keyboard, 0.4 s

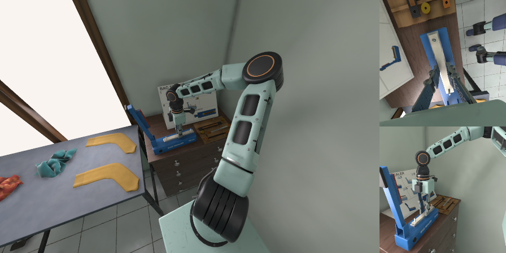R -66 591 512, 0 100 1, 40 1 -92, 21. Base. Camera 686, 0 72 69, 100 0 0

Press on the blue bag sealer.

> z10
